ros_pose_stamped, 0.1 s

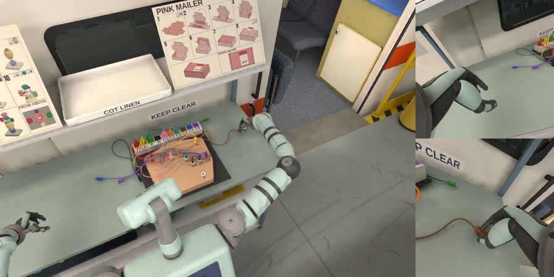R 623 -553 21, 12 32 -94, 94 -35 0, 1, tips 13 31 102, 14 51 104, 6 37 58. L 428 362 200, 8 -41 -91, -98 -20 0, 16, tips 13 -19 104, 13 -59 105, 5 -36 62. Base. Camera -170 14 1096, 58 -28 -76, -44 -90 -2
right_pose: {position: {x: 0.6227, y: -0.5531, z: 0.0214}, orientation: {x: -0.810, y: -0.560, z: -0.142, w: 0.099}}
right_gripper: {position: 0.0009}
right_thumb: {thumb_x: 0.0133, thumb_y: 0.0305, thumb_z: 0.1023}
right_index: {index_x: 0.0137, index_y: 0.0514, index_z: 0.1036}
right_middle: {middle_x: 0.0057, middle_y: 0.0366, middle_z: 0.0583}
left_pose: {position: {x: 0.4284, y: 0.3620, z: 0.2005}, orientation: {x: 0.757, y: -0.616, z: 0.167, w: 0.137}}
left_gripper: {position: 0.0163}
left_thumb: {thumb_x: 0.0127, thumb_y: -0.0189, thumb_z: 0.1041}
left_index: {index_x: 0.0125, index_y: -0.0592, index_z: 0.1050}
left_middle: {middle_x: 0.0053, middle_y: -0.0365, middle_z: 0.0620}
base: {forward: 0.0000, left: 0.0000, turn_left: 0.000}

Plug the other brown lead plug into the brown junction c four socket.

right_pose: {position: {x: 0.6249, y: -0.5498, z: 0.0491}, orientation: {x: -0.831, y: -0.545, z: -0.080, w: 0.075}}
right_gripper: {position: 0.0036}
right_thumb: {thumb_x: 0.0132, thumb_y: 0.0265, thumb_z: 0.1033}
right_index: {index_x: 0.0127, index_y: 0.0544, index_z: 0.1046}
right_middle: {middle_x: 0.0057, middle_y: 0.0366, middle_z: 0.0553}
left_pose: {position: {x: 0.4277, y: 0.3624, z: 0.2006}, orientation: {x: 0.757, y: -0.616, z: 0.168, w: 0.137}}
left_thumb: {thumb_x: 0.0126, thumb_y: -0.0190, thumb_z: 0.1041}
left_index: {index_x: 0.0124, index_y: -0.0587, index_z: 0.1050}
left_middle: {middle_x: 0.0053, middle_y: -0.0366, middle_z: 0.0620}
